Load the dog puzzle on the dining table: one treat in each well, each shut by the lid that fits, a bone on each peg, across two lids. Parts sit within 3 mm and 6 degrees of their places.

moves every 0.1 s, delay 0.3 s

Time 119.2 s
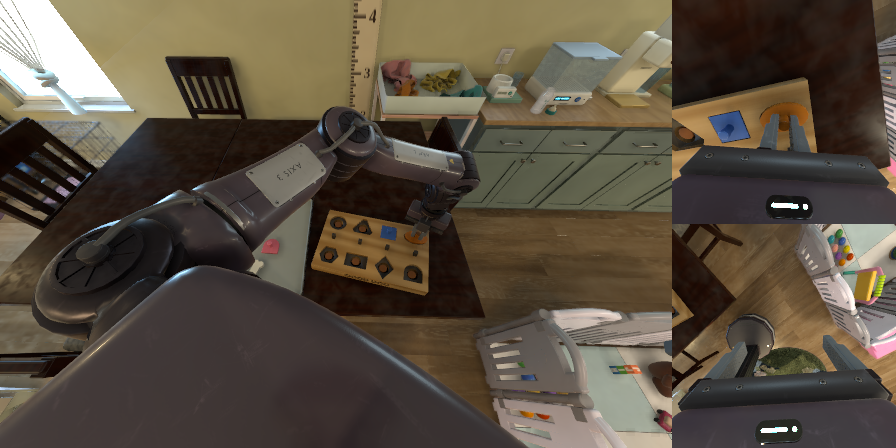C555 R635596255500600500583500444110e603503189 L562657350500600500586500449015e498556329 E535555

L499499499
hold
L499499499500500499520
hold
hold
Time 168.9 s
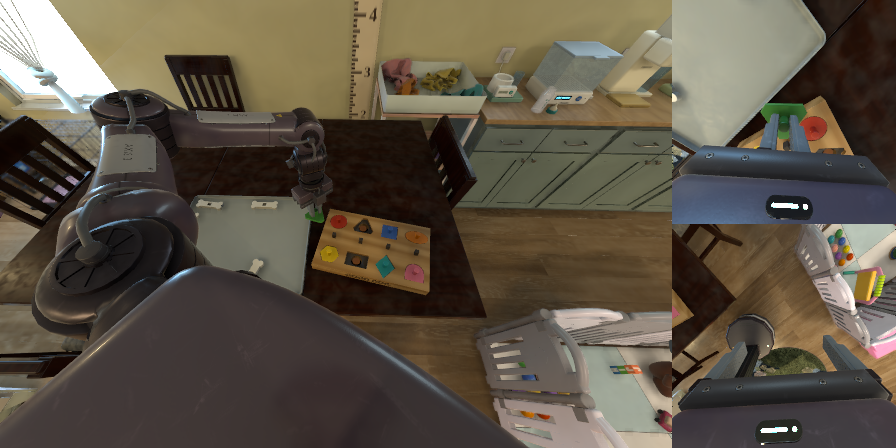C555 R635594255500600500583500444110e603503189 L485644363500600500578500563015e420552336 E535555

L549501494500498500500e549497511
L547506494500498499500e549502508
L537512495
L524516497501499499500
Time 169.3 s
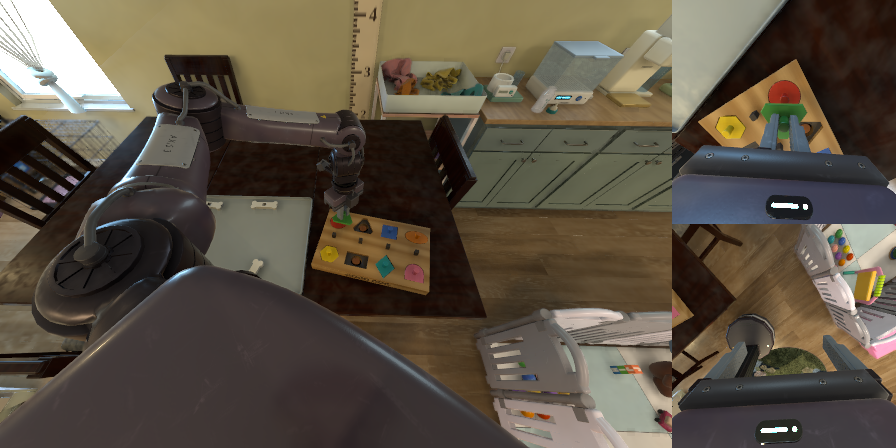C555 R635594255500600500583500444110e603503189 L507645361500600500575500566015e440551343 E535555

L511518498
L502513499500500500500
L499507500
hold
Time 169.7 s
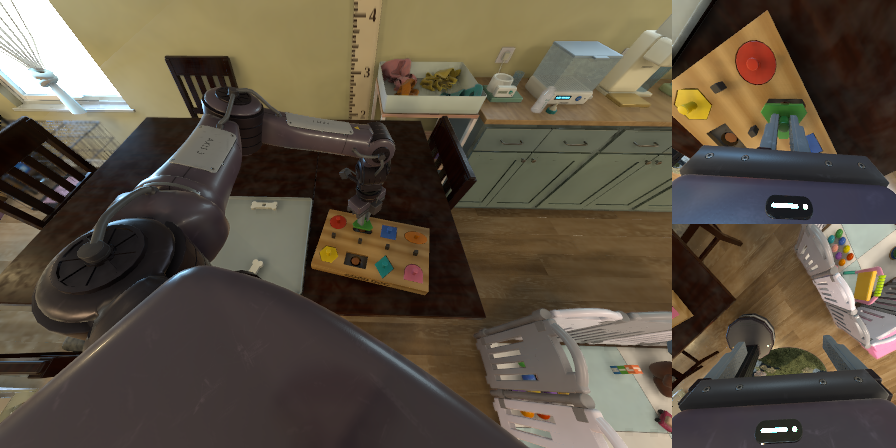C555 R635595255500600500583500444110e602503189 L519652360500600500574500568015e452555344 E535555

hold
hold
hold
hold
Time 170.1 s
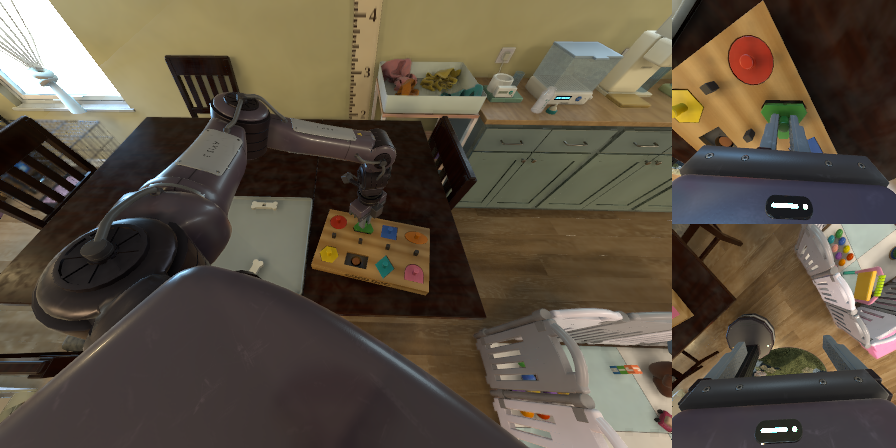C555 R635595255500600500583500444110e603503189 L520654360500600500574500567015e453556343 E535555

L497499499
hold
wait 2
L499500500
L498500501
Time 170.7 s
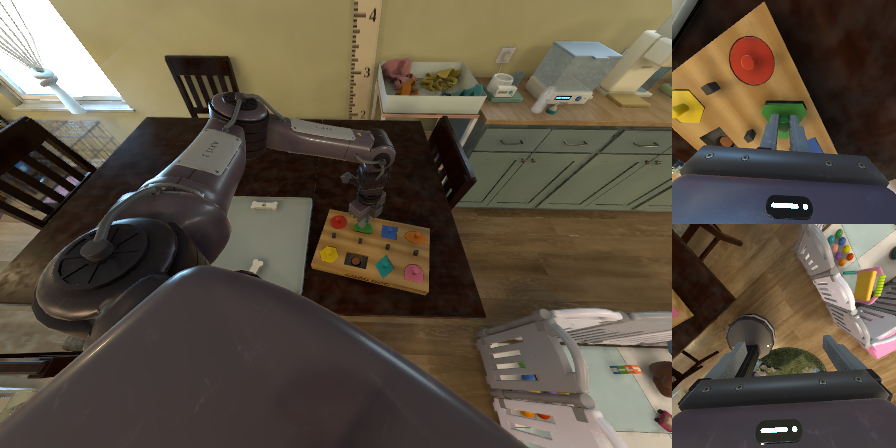C555 R635595255500600500583500444110e603503189 L519654360500600500574500567015e453556343 E535555

L498502500
L498503500
L498503499
L499503500
L499504500
